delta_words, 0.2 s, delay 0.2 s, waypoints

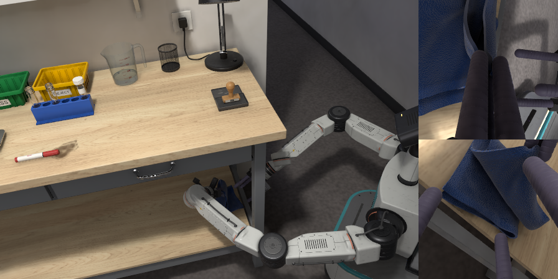R 52 1276 1135, -78 57 -24, -55 -82 -17, 95. L -58 1261 1126, 40 64 66, 47 -76 45, 8. Camera 1605, -5 64 77, 100 9 0

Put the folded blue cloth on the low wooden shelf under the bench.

R left 9 down 11 away 9 tipaway 0 close 40 L right 0 tipaway 0 close 4
